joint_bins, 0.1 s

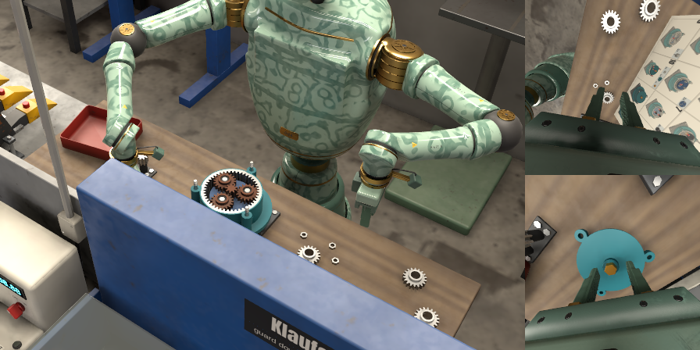R joints 90 35 -102 76 -117 89 -135, 555 -235 82, 1 0 -100, 50 87 0, 48. L joints 102 74 -91 120 132 -114 3, 387 349 217, 0 0 -100, 99 16 0, 29. Torso joints 375. Base. Camera 1424 693 1404, -60 -37 -71, -54 84 3

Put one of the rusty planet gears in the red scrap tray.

131 129 132 143 124 135 165 111 128 128 128 128 128 128 128 67 128 128 128 128
